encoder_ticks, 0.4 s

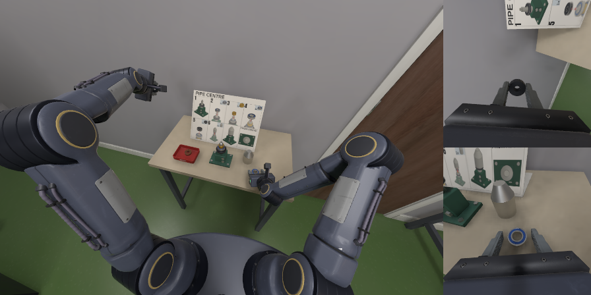R joints 12 52 17 131 11 -57 140, 496 -119 17, 80 15 -57, 19 -98 0, 60. L joints -12 21 -29 76 -1 23 63, 663 397 364, 83 15 -53, -55 19 -81, 34. Torso joints 480. Base. Head 7 48. Camera 51 10 691, 66 8 -75, 12 -99 0
2186,2640,2240,3535,2176,1402,3637,60,1912,2283,1712,2912,2041,2310,2766,34,480,0,0,2048,2127,2597

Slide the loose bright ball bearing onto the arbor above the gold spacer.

2186,2641,2240,3534,2176,1401,3637,21,1912,2283,1712,2912,2041,2309,2766,23,480,0,0,2048,2128,2597
